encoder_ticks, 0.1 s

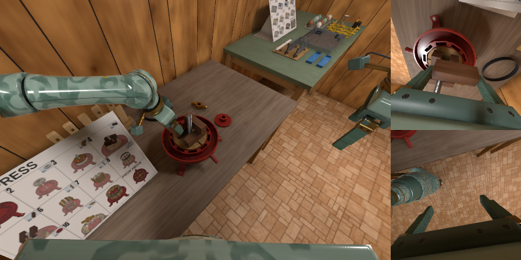R joints 103 80 -88 122 -124 119 137, 365 -371 323, 1 1 -100, 70 -71 0, 110. L joints 88 37 -99 108 88 -74 56, 488 100 194, 28 -21 -93, 66 75 3, 99. Torso joints 381. Base. Camera 126 1 629, 61 1 -80, 1 -100 0
3218,2960,1043,3440,634,3401,3612,110,3054,2465,925,3277,3053,1201,2685,99,381,0,0,2048

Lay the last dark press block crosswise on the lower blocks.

3218,2959,1043,3440,634,3401,3613,110,3025,2420,919,3267,3025,1212,2679,89,381,0,0,2048
